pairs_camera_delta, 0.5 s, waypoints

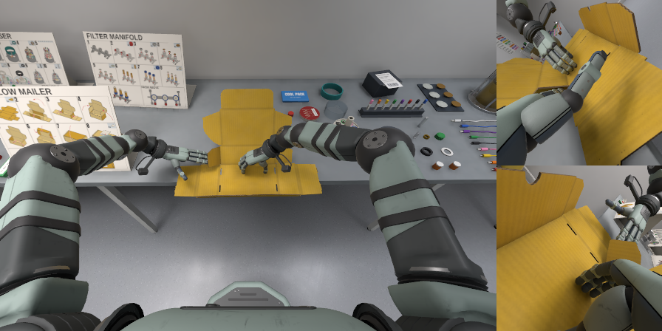R 21 20 783, -2 56 83, -100 -2 -1, 67, tips 14 -2 104, 18 78 105, 4 77 105, -11 79 102. L -227 9 786, 13 54 83, -98 21 1, 61, tips 90 -51 51, 22 -120 83, 4 -129 86, -15 -122 82. Base. Head 0 55. Camera 1466, 0 -57 -82

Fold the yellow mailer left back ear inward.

R: position x=+3 y=+10 z=+10 rotation rx=-0.6 ry=-0.1 rz=+0.0 grip=-2 thumb thumb_x=-2 thumb_y=+3 thumb_z=+0 index index_x=+0 index_y=+1 index_z=+0 middle middle_x=+0 middle_y=+2 middle_z=+1 ring ring_x=+0 ring_y=+0 ring_z=+0 | L: position x=+76 y=+17 z=-9 rotation rx=-0.3 ry=+2.4 rz=+3.4 grip=+2 index index_x=+1 index_y=-2 index_z=-4 middle middle_x=+2 middle_y=-3 middle_z=-5 ring ring_x=+1 ring_y=+1 ring_z=+1 | base forward=+0 left=+0 turn_left=+0.0 | head pan=+0.0 tilt=-0.1
